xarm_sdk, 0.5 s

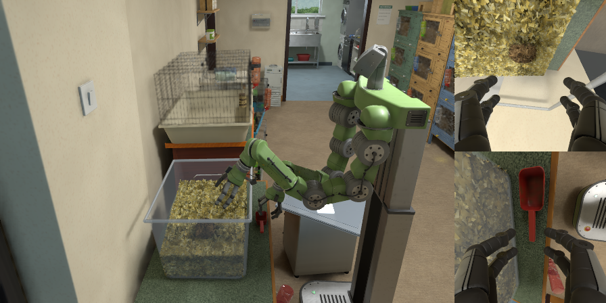R 442 -36 859, 32 1 -95, -95 -1 -32, 46, tips 18 -31 147, 18 31 147, -18 31 147, -18 -31 147. L 647 195 1097, 56 1 -83, -10 99 -6, 109, tips 19 63 147, 18 -62 147, -18 -62 146, -18 63 147. Camera 526 1436 1856, 7 -91 -41, -100 -7 -1
right.set_servo_cartesian([441.7, -36.3, 858.6, -161.5, 0.1, -89.1])
right.set_gripper_position(308)
right.move_thumb(18.4, -31.0, 146.6)
right.move_index(18.4, 30.7, 146.6)
right.move_middle(-18.4, 31.1, 146.6)
right.move_ring(-18.4, -30.7, 146.5)
left.set_servo_cartesian([646.6, 194.5, 1097.3, -175.9, 33.7, -172.1])
left.set_gripper_position(735)
left.move_thumb(18.5, 62.6, 146.6)
left.move_index(18.4, -62.5, 146.6)
left.move_middle(-18.4, -62.1, 146.5)
left.move_ring(-18.4, 62.8, 147.0)

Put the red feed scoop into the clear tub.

right.set_servo_cartesian([441.8, -36.5, 858.5, -161.5, 0.1, -89.1])
right.set_gripper_position(311)
right.move_thumb(18.4, -31.3, 146.8)
right.move_index(18.4, 31.0, 146.6)
right.move_middle(-18.4, 31.4, 146.7)
right.move_ring(-18.4, -30.6, 146.6)
left.set_servo_cartesian([568.7, 220.7, 1179.8, -173.8, 49.6, -170.3])
left.move_thumb(18.5, 62.9, 146.6)
left.move_index(18.4, -62.1, 146.6)
left.move_middle(-18.4, -62.5, 146.2)
left.move_ring(-18.4, 62.7, 147.1)
